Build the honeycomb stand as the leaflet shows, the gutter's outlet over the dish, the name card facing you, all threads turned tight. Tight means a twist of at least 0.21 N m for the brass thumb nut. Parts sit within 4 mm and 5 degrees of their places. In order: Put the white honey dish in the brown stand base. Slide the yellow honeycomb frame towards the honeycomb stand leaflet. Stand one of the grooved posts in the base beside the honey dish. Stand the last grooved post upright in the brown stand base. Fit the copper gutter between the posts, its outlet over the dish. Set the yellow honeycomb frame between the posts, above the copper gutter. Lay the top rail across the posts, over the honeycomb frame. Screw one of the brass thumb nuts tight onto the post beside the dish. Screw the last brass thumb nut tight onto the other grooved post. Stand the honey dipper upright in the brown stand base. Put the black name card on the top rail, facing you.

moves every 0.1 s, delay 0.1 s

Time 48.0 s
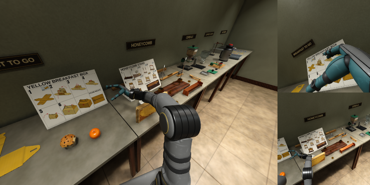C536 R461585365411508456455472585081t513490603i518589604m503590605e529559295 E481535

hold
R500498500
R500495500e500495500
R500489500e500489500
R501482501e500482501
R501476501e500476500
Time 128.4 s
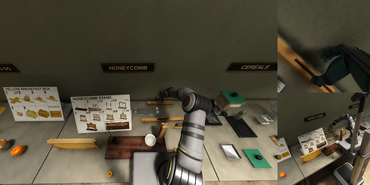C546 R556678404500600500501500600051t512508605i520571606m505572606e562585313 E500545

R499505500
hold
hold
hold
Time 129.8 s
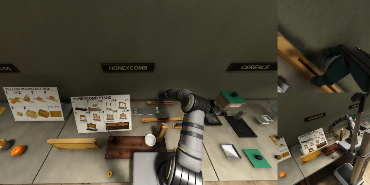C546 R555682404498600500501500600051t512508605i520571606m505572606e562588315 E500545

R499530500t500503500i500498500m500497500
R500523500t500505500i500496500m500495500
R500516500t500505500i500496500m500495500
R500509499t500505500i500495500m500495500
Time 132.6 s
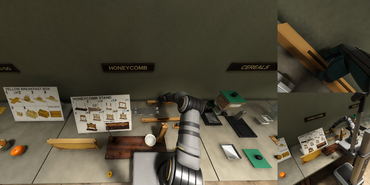C546 R555690404498600500501500600024t513521604i521557605m506557605e560593318 E500545

R490457489507493500500
R486454484510490500500
R480453479513487500500
R477452475515484500500
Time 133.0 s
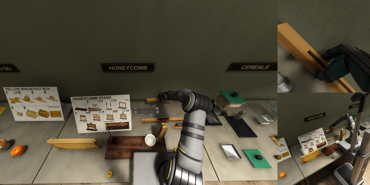C546 R551677400498600508493492599024t514520604i521557605m506557605e560583312 E500545

R474452472517482500500
R473453471518482501500e498465465
R473453471518481501500
R473453471518481501500
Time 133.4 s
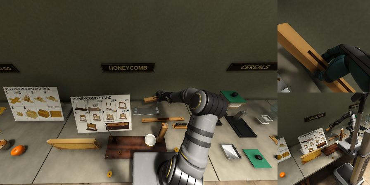C546 R543662393495597526475474593024t514520604i521557605m506557605e560570302 E500545

R473453472518481500500
R473453472518481500500
R473453472518481500500
R473453472518481501500
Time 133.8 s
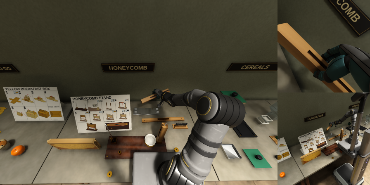C546 R535646385488590543457457579024t514520604i521557605m506557605e558561291 E500545

R474454472518481501500
R474454472518481501500
R474453473518481500500
R474453473519481500500
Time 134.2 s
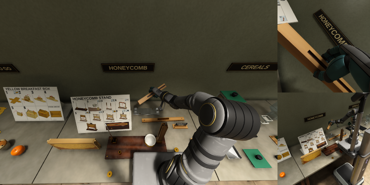C546 R527634377480581555445444562024t514520604i521557605m506557605e553556281 E500545

R474453474519481500500
R474453474519481501500
R475453474518481501500
R475454474518481501500
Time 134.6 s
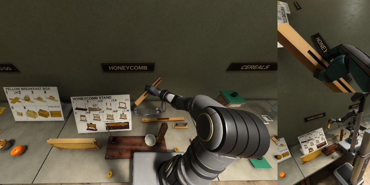C546 R517617368466567566434433534024t514520604i521557605m506557605e546552272 E500545

R475458474518481500500
R475462474519481500500t502525491i498487496
R475468475519481500500
R475475475519481501500
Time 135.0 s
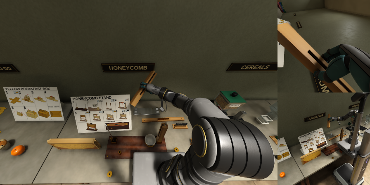C546 R509603360452554569429430506024t514520604i521557605m506557605e540551265 E500545

R475482475518481501500
R475488475518481501500
R475491475518481501500
R475493476519481500500
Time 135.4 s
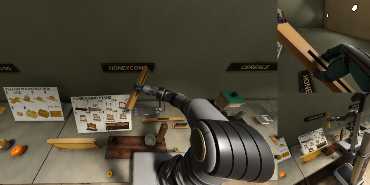C546 R500597352438540568431431478024t514520604i521557605m506557605e539551264 E500545

R475493476519481500500
R475494476519481500500
R475494476518481501500
R475493476518481501500
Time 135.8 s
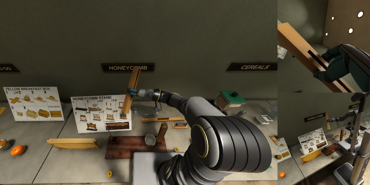C546 R492595344425527560439439451024t514520604i521557605m506557605e541551266 E500545

R474493476518481500500
R474493476518482500500
R474493476518482500500
R475493476518482500500
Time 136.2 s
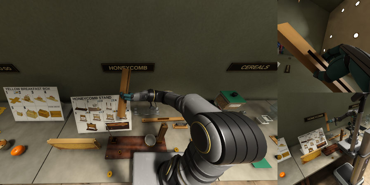C546 R483592336414516548451451428024t514520604i521557605m506557605e542552269 E500545

R475493477519481500500
R475493477519481500500
R474493476518481501500
R474492477518481501500
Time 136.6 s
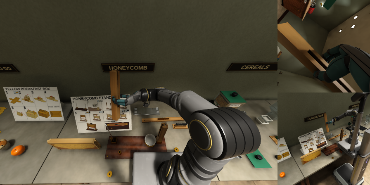C546 R474590328406508532467467411024t514520604i521557605m506557605e542552271 E500545

R474492476518481500500
R476493478517483500500
R482495484513488500500
hold
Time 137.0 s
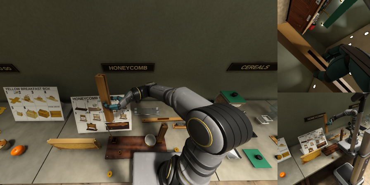C546 R466588320401503514486485402024t514520604i521557605m506557605e542552274 E500545

R497498497503497500500
Rt501526491m499488496
hold
hold
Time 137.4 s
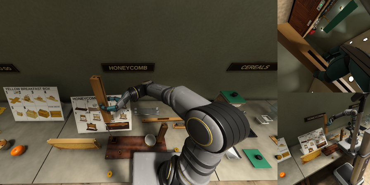C546 R464587318401503510490489401024t514520604i521557605m505557605e542553275 E500545

hold
hold
hold
Rt501525491
hold
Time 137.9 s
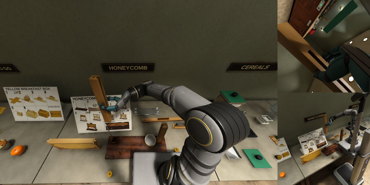C546 R464587318401503510490489401024t513520604i521557605m505557606e542553275 E500545

hold
R496502496504496500500
R490504491508492500500
R487507489509491500500
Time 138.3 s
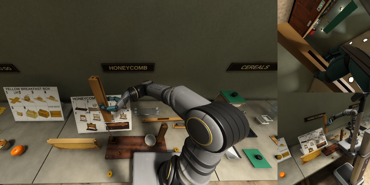C546 R464587317400502508492491401024t513521604i521557605m505557606e542553275 E500545

R489510490508492501500
R493511494
R497511497503497500500
R499507499t502524492
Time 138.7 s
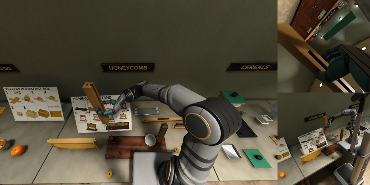C546 R460591314400502500500499400024t513521604i521557605m505557606e542554279 E500545

hold
hold
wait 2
R501499500500500501500
R501499500499499502500
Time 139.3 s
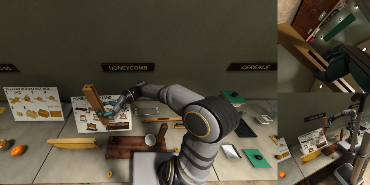C546 R460592314400502500500500400024t513520604i521557605m505557606e542554280 E500545

hold
R501499500499499502500
hold
hold
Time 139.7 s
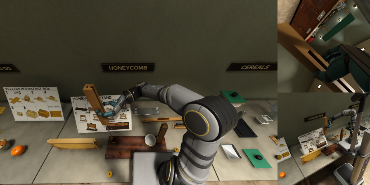C546 R460592314400500499501499400024t513520604i521557605m505557606e542554281 E500545

hold
R501502500
R500504500
R500507500
R500510501
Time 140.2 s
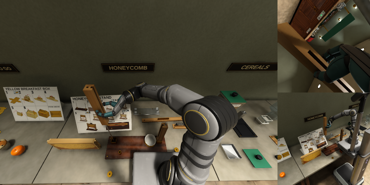C546 R460592314400500499501499400024t513520604i521557605m505557606e542555281 E500545

R501512501
R501512501
R501511500
R501509500
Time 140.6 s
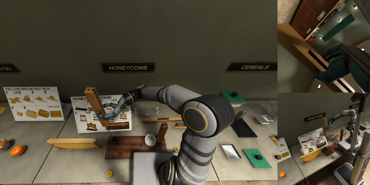C546 R459596314400500498502499400024t513520604i521557605m505557606e543555283 E500545

hold
hold
hold
Rt503524492
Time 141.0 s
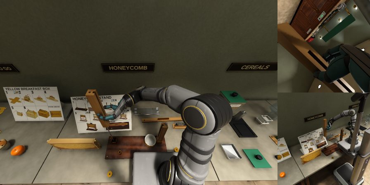C546 R459598314400500498502499400024t513520604i521557605m505557606e543556285 E500545

hold
hold
R501507501
R501515501
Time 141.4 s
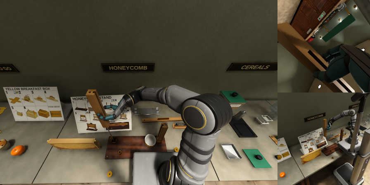C546 R459598314400500499501499400024t513520604i521557605m505557606e543556285 E500545

R501528500e507510520
R501538500e507514527
R501545500
R501548500
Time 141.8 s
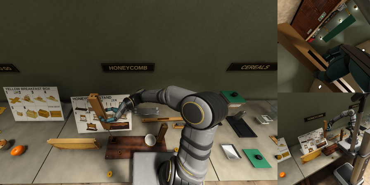C546 R459605314400500499501499400024t513520604i521557605m505557606e545558290 E500545

R501550500
R501550500
R501550500
R501549500
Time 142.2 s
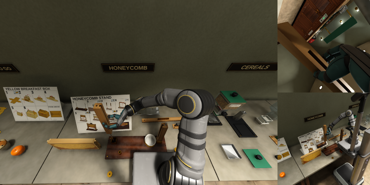C546 R459621314400499499501499400024t513520604i521557605m505557606e546565300 E500545

R501549500
R501550500
R501549500
R501548500
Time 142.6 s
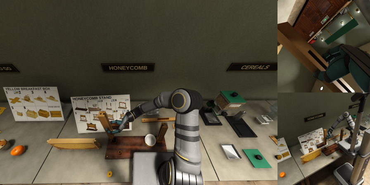C546 R459637314400499498502499400024t513520604i521557605m505557606e545574310 E500545

R501542499
R501536500
R501530500
R501527500
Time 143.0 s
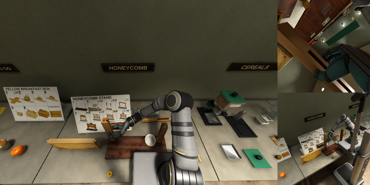C546 R460651314400499498502499400024t513520604i521557605m505557606e544584316 E500545

R501526500
R500525500
R500521500
R501515500
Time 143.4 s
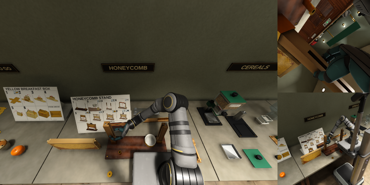C546 R459659314400500498502499400024t513520604i521557605m505557606e543591320 E500545

R501508500
hold
hold
hold
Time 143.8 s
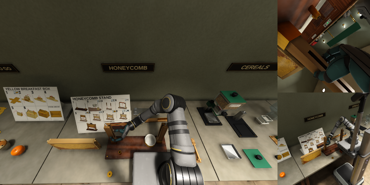C546 R459663314400499498502499400024t513520604i520557605m505557606e542594321 E500545

Rt501512497i499494499m500494498
Rt501500500i501500500m500499500
Rt500499500i500501500m500501500
Rt500499500i500502500m500502500
Rt500499500i500502500m500502500
Rt501498500i500503500m500503500
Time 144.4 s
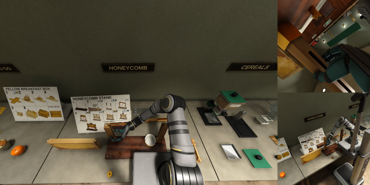C546 R459664314400500499501499400029t512518604i521560606m505560606e542594321 E500545

Rt501493500i500507500m500507500
Rt500493500i500507500m500508500
hold
Rm500502499
Ri499501500
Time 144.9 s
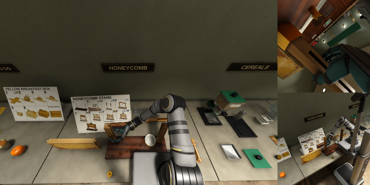C546 R459664314400500499501499400041t513512605i521566606m505567606e542594321 E500545

hold
R503499500
R506499500
R512499500
R518497501
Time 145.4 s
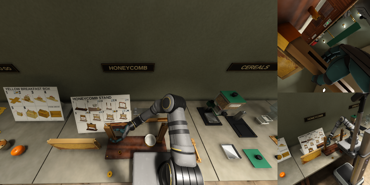C546 R460663314400500499501499400044t513511605i520567606m505567605e542594321 E500545

R523491501t500495500i500506500m500506500
R526482501t500489500i500511500m500511500
R523469500t500487500i500513500m500513500
R518455500
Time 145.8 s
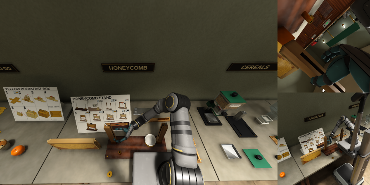C546 R467660314400500499501499400058t512504605i520575606m505575605e545591320 E500545

R511443500m500505500
R506433500
R503428500e505451459
R501425500
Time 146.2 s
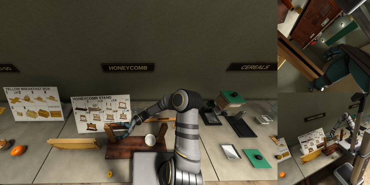C546 R471643314400500499501499400072t512497605i520581606m505581605e548577311 E500545

R501428502500501501500
R501434505500503501500
R501445512500507502500
R502457520501511502500
